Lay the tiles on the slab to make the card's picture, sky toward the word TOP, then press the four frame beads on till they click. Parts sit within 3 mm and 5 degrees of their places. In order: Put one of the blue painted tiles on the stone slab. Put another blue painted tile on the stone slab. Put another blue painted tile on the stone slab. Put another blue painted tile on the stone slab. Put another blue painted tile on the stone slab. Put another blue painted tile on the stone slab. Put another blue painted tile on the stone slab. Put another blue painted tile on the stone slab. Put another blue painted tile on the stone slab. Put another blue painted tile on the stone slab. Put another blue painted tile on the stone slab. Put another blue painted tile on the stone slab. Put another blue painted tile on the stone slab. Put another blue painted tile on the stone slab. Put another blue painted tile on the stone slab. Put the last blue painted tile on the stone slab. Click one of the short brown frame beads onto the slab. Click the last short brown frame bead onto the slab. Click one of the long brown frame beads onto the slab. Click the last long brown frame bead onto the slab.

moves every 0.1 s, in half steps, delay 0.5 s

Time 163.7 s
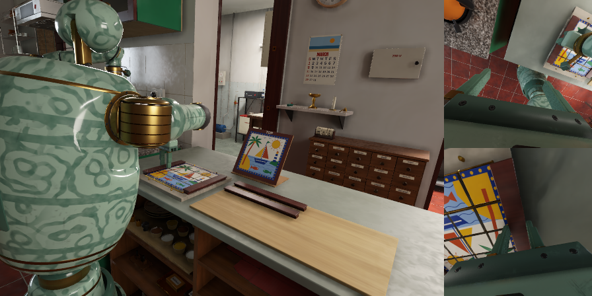C515 R442597517499600499423500563034e482529459 L387533521499600499584500446110e319495509

hold
hold
R500510500
R499502498
R497498499
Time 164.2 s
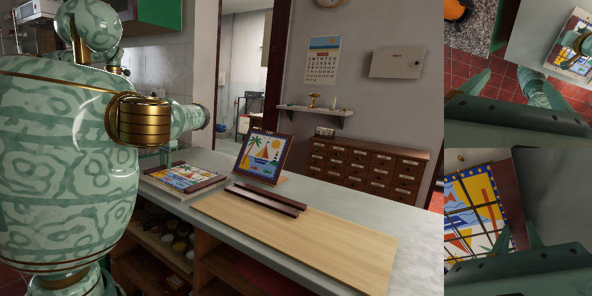C515 R442598517499600499423500563034e482529459 L387532520499600500584500446110e319495509

R497494499
hold
hold
R497494499500500500513
hold
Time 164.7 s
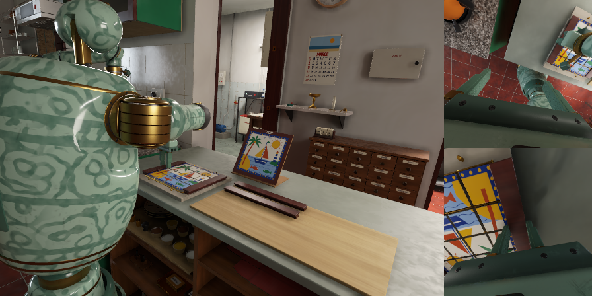C515 R442598517500600499423500564034e482529459 L387533521499600499584500446110e319495509

hold
R502500499
R502492499
R501478497
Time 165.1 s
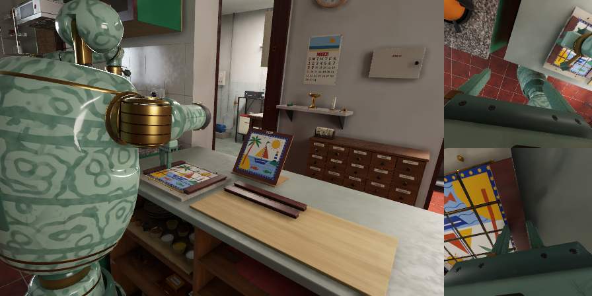C515 R442598517500600499423500564039e482529459 L387533521499600499584500446110e319495509

R512462492500508500500
R536450482500520500500e547478487
R564456466500532500500
R591476454500542500500
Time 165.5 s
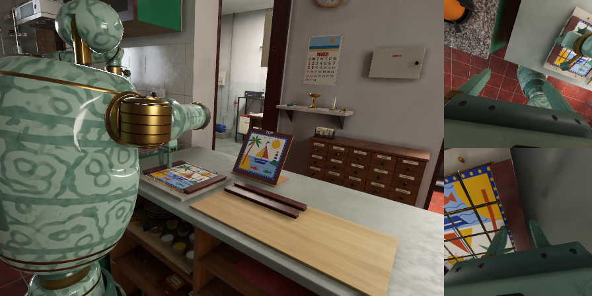C515 R442597517500600499423500564047e482528459 L387533521499600499584500446110e319495509

R607490445498548501500
R612496442498552501500
R611500445500552500500
R611502445500550500500e579510428
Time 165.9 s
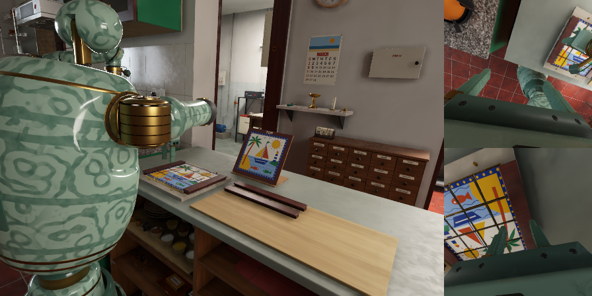C515 R447588514500600500430500571047e488524457 L387533521499600499584500446110e319495509

R610500443498550501500e572510423
R611500445497550499500e564506423
R609500446497550499500
R611500445500550500500
